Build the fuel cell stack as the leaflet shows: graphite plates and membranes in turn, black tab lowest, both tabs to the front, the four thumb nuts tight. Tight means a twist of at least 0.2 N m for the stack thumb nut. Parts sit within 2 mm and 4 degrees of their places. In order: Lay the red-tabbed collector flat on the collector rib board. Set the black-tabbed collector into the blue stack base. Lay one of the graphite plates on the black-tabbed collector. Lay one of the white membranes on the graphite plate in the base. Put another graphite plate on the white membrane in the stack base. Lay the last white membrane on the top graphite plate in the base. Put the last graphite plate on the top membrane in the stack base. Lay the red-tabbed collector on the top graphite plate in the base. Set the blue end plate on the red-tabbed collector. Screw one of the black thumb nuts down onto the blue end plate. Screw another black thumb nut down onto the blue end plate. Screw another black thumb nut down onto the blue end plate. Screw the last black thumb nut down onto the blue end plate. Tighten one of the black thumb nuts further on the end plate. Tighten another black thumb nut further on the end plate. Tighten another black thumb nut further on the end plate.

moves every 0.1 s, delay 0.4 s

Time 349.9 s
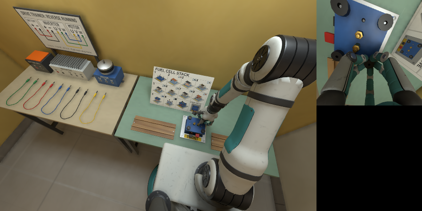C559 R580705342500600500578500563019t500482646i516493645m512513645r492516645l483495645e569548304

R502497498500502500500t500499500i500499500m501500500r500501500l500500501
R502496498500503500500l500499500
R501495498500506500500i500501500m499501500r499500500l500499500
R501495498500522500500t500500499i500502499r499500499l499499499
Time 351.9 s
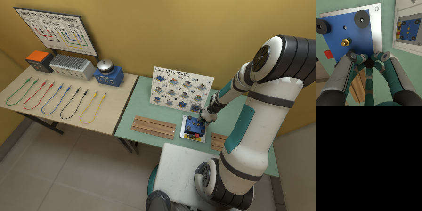C559 R580705342499600500597501523023t500481647i520494647m513517648r489515647l482495647e569548305

R502500500500503499500t500520488i473512481m471482478r511475482l525502483
Ri473513480m470483477r511474481l526501482
Rm469483477l526500483
R502500500500504500500m468483476l527499482
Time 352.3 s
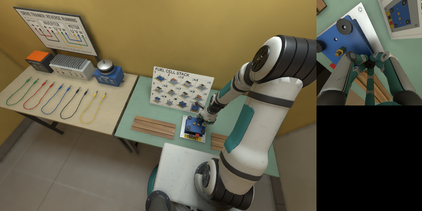C559 R580706342499600500599501488022t500482645i517492645m519511646r493516645l484498645e569549305

R502500500500521500500
R502500499500535500500t501520487i474514480m466485476r510473481l527498482
R502500499499528500500t501520488i476516481l528496482
Rt501519488i479519482m463490477r507471481l530492481
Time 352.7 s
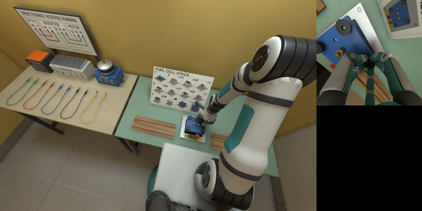C559 R580706342500600500599500486022t500482645i517492645m518511646r493516645l484497645e569549305

Rt501519488i480521482m462492477r505470481l531489480
Rt502519488r504469481l531487480
Rt501514491i483515486m470488480r507476485l526493485
R502498498t500505498i494505497m492496496r502492497l509498497
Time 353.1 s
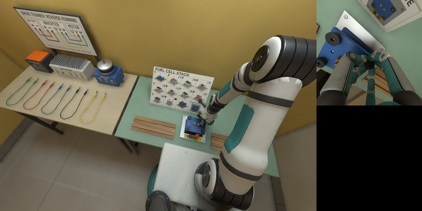C559 R580706342499600500589500454021t500483645i513489644m520507645r496518644l483501644e569549305

R502497498t500499500i501500500m500501500r500500501l500501500
R502496498m500502500r499501500l499500500
R502496499t500500499
R502495499i500502499m501502500r499500499l499499499
R501494499t500499499i502501499m502503501r498502500l498498500
R501489499t500494500i508501500m502509501r493505501l493495500
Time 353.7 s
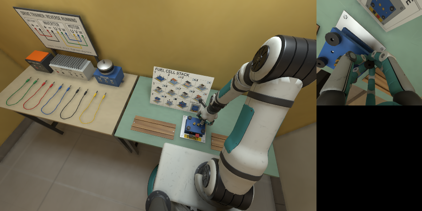C559 R580706342499600500589500454023t500482645i515488645m519506644r496519645l482501645e569549305

R501485498500499500500t500489500i512501500m500513501r490506501l491492501
R501482498501493500500t500491501i511502501m498512501r490504501
R500483499500483500500t500496501i507502501m498509501r493502501l496495501
R498488500500468500500i503501501m498505501
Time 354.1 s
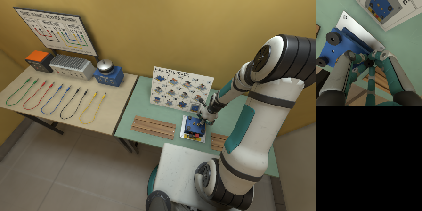C559 R580704342500600500588500453026t500479645i517488645m521508645r495520645l480500645e569548303

R495494501500455500500r498500501
R487497502500448500500i500500501l499499501
R478498504500447500500
R470499506500447500500
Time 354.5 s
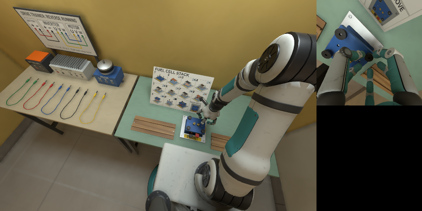C559 R580697342500600500593500464043t500470646i528490645m519522646r485524646l472492646e567543298

R465499508500447500500
R465500508500447500500
R469500506500448501500
R479501503500448501500
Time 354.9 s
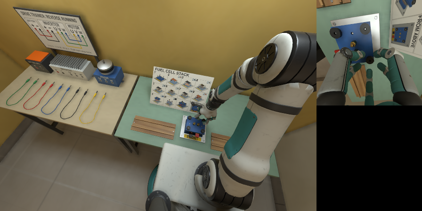C559 R574696343500600500594500535045t500470646i529490647m518524647r483525647l471491647e564542298

R489503502500447501500
R496508501500447501500
R499513500501447500500
R500516499501447500500
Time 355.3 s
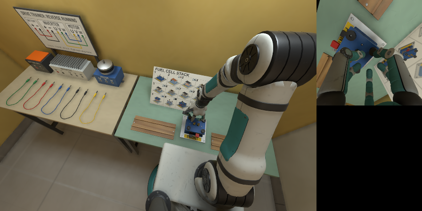C559 R560696347500600500542500591045t500470646i529490647m518524647r483525647l471491647e556543300

R501515498500451500500
R501511498500469500500
R501505499
hold
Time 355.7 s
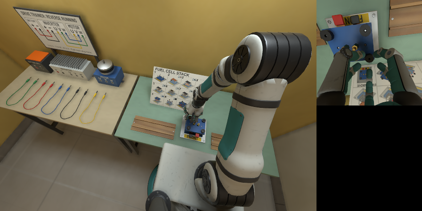C559 R556700348500600500465500594045t500470646i529490647m518524647r483525647l471491647e555545303

R501500499500500500500
hold
hold
Rt500501500i498501500m498499500r501498500l502501500
